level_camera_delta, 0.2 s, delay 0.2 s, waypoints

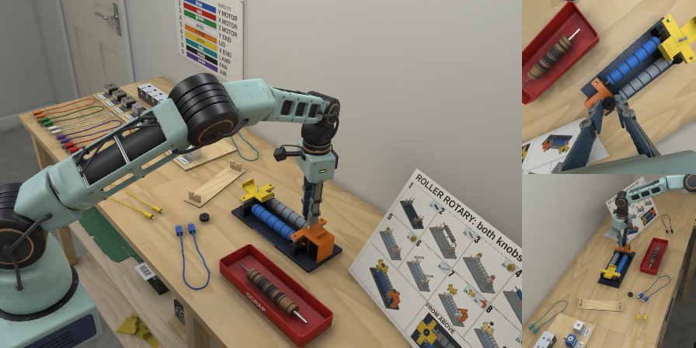R 137 766 973, 0 100 0, -27 0 96, 26. Base. Camera 888, 1 56 83, 100 -2 0

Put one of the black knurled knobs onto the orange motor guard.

R501506501500500500474 B500500500
